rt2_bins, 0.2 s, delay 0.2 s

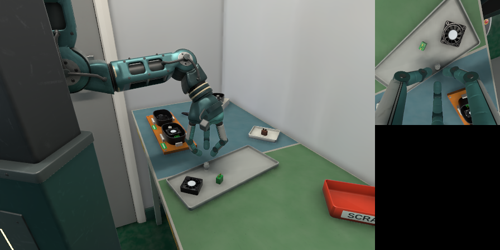R 199 -255 872, 0 0 -100, 38 93 0, 27, tips 0 -22 152, 19 11 152, -19 11 152. Base. Camera -333 -347 1210, 87 23 -43, 24 -97 -4

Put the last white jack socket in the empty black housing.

0 128 128 119 128 128 128 208 128 128 128 128 128 128 128 128 128 128 128 128
